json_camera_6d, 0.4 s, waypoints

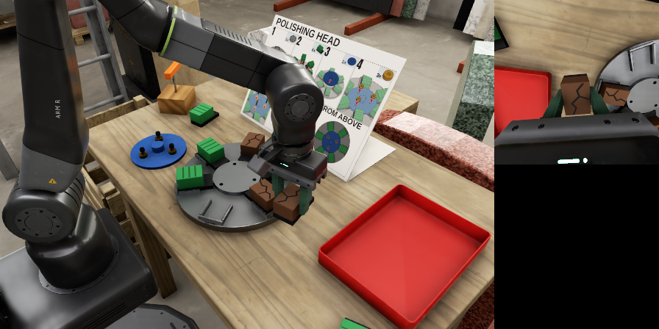R 83 69 721, 6 77 64, -79 -35 50, 44. Base. Camera 631, -6 -77 -64
{"arm": {"position": [0.083, 0.069, 0.721], "rotation": [-0.604, 0.534, -0.592, -0.795, -0.351, 0.495], "gripper": 0.044}, "base": [0.000, 0.000, 0.000]}

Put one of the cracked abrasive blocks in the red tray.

{"arm": {"position": [0.203, 0.108, 0.677], "rotation": [-0.758, 0.447, -0.474, -0.649, -0.454, 0.611], "gripper": 0.034}, "base": [0.000, 0.000, 0.000]}
